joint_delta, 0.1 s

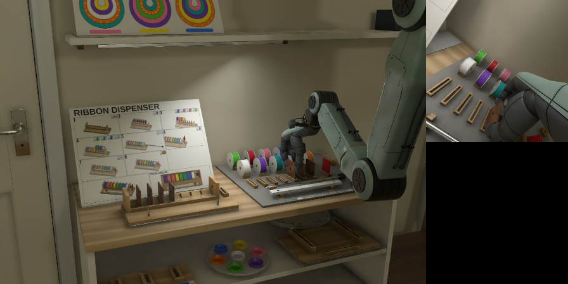R joints 29 10 106 6 -80 -9, 581 -229 60, 0 0 -100, 95 -32 0, 28, tips 20 24 149, 20 88 150, 8 52 84, -13 49 75. Torso joints 672. Base. Camera -320 851 542, 74 -61 -28, -64 -77 0

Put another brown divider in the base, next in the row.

R495515534496451510485t501513498i501487498m500500496r500500497 B500500500
